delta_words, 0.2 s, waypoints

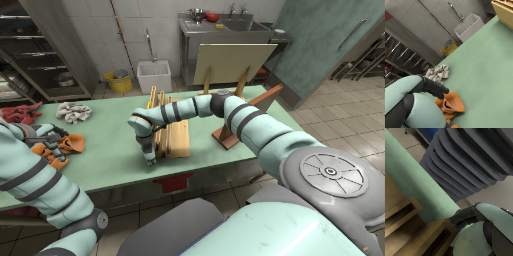R -149 545 264, -10 95 30, 15 31 -94, 36, tips 13 15 104, 20 63 105, 6 63 105. L -383 370 206, 0 100 -1, 48 -1 -88, 81, tips 13 10 103, 18 -89 104, 3 -90 105. Base. Head -29 46. Camera 575, 4 78 62, 100 -5 0

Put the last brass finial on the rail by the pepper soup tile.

R down 1 tipaway 0 open 1t500500500i500500500m500500500 L right 0 B500500500
